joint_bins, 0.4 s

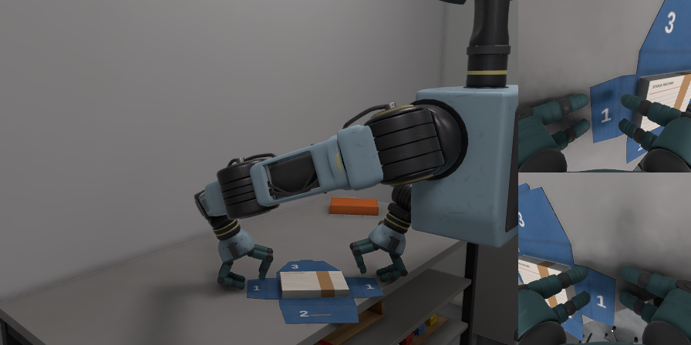R joints 66 63 -109 134 -146 51 44, 340 -132 5, 30 30 -91, -65 -63 -42, 36, tips 19 -26 111, 19 26 110, -19 26 110, -19 -26 111. L joints 70 16 -90 48 -76 79 -108, 517 81 5, -30 -29 -91, -65 -64 42, 36, tips 19 26 110, 19 -26 111, -19 -26 111, -19 26 111. Torso joints 703. Base. Camera -268 865 496, 68 -70 -20, -72 -70 -1

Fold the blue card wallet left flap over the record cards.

130 121 131 122 134 130 127 87 128 128 128 128 129 128 128 128 128 128 128 128 128 132 127 140 127 126 136 89 128 128 128 128 127 128 128 128 128 128 128 128 128 128 128 128
